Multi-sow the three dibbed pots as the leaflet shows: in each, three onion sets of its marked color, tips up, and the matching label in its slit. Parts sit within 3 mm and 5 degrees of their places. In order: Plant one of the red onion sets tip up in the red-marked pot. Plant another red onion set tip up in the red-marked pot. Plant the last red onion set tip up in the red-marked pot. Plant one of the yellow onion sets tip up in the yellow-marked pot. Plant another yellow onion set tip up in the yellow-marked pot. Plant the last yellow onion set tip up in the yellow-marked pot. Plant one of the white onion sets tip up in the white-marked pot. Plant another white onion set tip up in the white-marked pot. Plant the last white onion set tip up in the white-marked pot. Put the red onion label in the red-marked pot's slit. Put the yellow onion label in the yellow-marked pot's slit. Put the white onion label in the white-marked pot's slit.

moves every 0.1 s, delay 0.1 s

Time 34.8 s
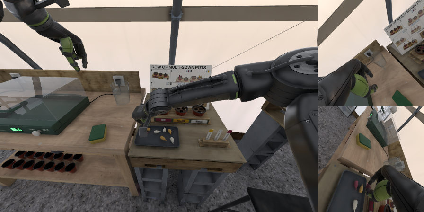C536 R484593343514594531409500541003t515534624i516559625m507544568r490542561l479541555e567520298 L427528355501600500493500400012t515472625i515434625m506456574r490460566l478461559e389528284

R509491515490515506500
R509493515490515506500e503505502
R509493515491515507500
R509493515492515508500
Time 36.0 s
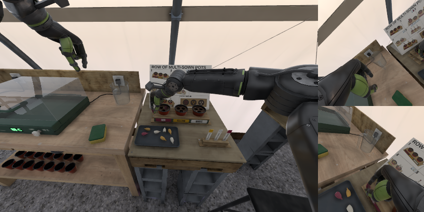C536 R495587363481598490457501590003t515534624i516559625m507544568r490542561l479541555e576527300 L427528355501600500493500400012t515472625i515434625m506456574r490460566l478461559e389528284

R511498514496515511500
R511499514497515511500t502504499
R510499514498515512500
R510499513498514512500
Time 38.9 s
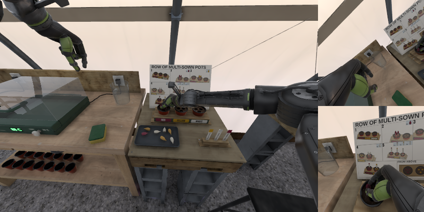C536 R507595382434573517525500597003t515534624i516559625m507544568r490542561l479541555e586536299 L427528355501600500493500400012t515472625i515434625m506456574r490460566l478461559e389528284

hold
Rt501502499i500498499
Rt500501500i500499500
Rt500498500i500502500
Rt500496500i500504500
Rt500496500i500504500
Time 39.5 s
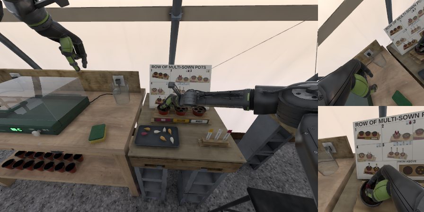C536 R508595382434573517525500597004t515533625i516560626m507544568r490542561l479541555e586536299 L427528355501600500493500400012t515472625i515434625m506456574r490460566l478461559e389528284

Rm500500501r500500501l500500501
Ri499502500m500500502r500500502l500499502
Rl500498503
R500497498m500500502r500500502
R500494498m499500502r500500502l500500502
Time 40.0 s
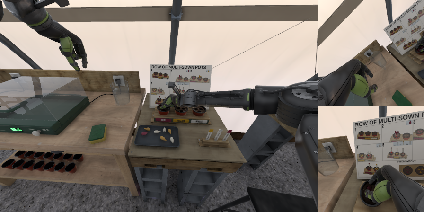C536 R508595382434573517525500597010t515529625i515565625m507544570r490541562l479540557e586536299 L427528355501600500493500400012t515472625i515434625m506456574r490460566l478461559e389528284

R500489499m499500502r500500502l500500502e497492499
R500485499m500500502e496488498
R498483495500498500500t500499500i500501500m500500502r500499501e497487497
R495485488500494499500m500500502r500499501e498485495
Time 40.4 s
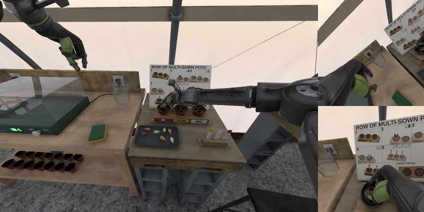C536 R508592382434573517525499597010t515529625i515565625m506544572r490541564l478539559e586533298 L427528355501600500493500400012t515472625i515434625m506456574r490460566l478461559e389528284

R490488477500491498500e500485494
R483493464500489498500t500499500m500500501e503487493
R479497456500489498500r500500501
R478501453499488498500
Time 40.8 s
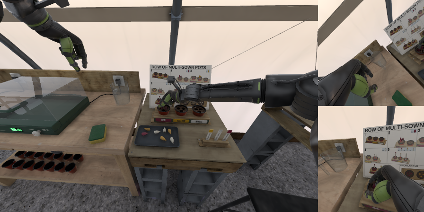C536 R503586372433574509513499599012t515528625i515566625m506544574r490540565l478539559e586526295 L427528355501600500493500400012t515472625i515434625m506456574r490460566l478461559e389528284

R478504453499488497500
R478508454500488497500e500499500
R480517459500487498500e498506504
R484530468500487498500e497517509
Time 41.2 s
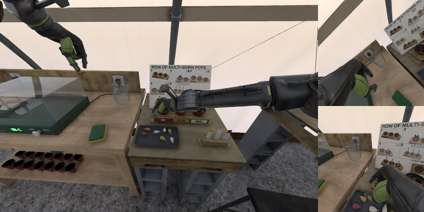C536 R494588353436577498496499600012t515528625i515566625m506544574r490540566l478539559e588526294 L427528355501600500493500400012t515472625i515434625m506456574r490460566l478461559e389528284

R490534480500489498500
R495529491500490498500
R499519497500493499500
R500509499
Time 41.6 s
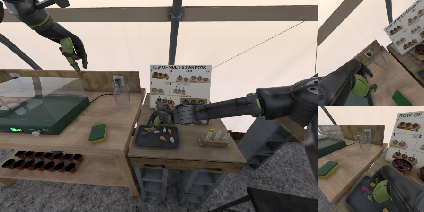C536 R489601343439578487479499598012t515528625i515566625m506544574r490540566l478539559e587532298 L427528355501600500493500400012t515472625i515434625m506456574r490460566l478461559e389528284

R500503499
hold
hold
hold
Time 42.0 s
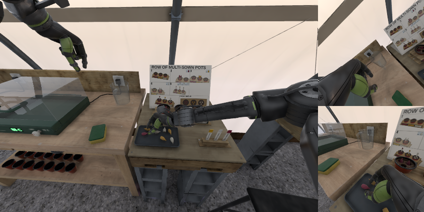C536 R489604343440579486476500597012t515528625i515566625m506544574r490540566l478539559e587534298 L427528355501600500493500400012t515472625i515434625m506456574r490460566l478461559e389528284

R490506500500503499500
R481513501499506499500
R485516501
R495513500
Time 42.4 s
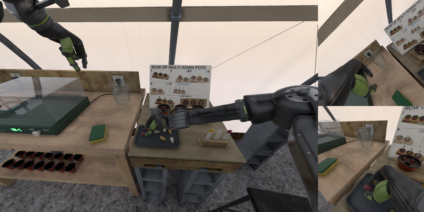C536 R485606344440579487480501598012t515528625i515566625m506544574r490540566l478539559e584539301 L427528355501600500493500400012t515472625i515434625m506456574r490460566l478461559e389528284

R500508499
R501504499
R500502499
hold
